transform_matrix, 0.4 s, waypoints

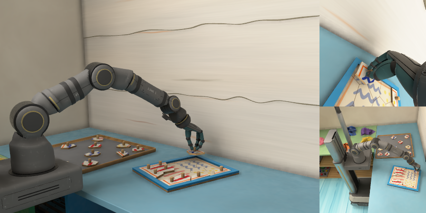R 676 -131 822, 2 3 -100, 92 -38 1, 5, tips 13 31 105, 18 48 105, 3 48 105. Base. Camera -424 -1091 1228, 68 71 -16, 72 -69 -3
matrix: 0.381 0.924 0.025 0.676 0.924 -0.382 0.028 -0.131 0.035 0.012 -0.999 0.822; gripper: 0.005; thumb: 0.013 0.031 0.105; index: 0.018 0.048 0.105; middle: 0.003 0.048 0.105
base: 0.000 0.000 0.000

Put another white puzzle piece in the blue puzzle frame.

matrix: 0.391 0.920 0.030 0.678 0.920 -0.392 0.022 -0.132 0.032 0.019 -0.999 0.820; gripper: 0.000; thumb: 0.012 0.036 0.103; index: 0.018 0.047 0.105; middle: 0.003 0.043 0.103
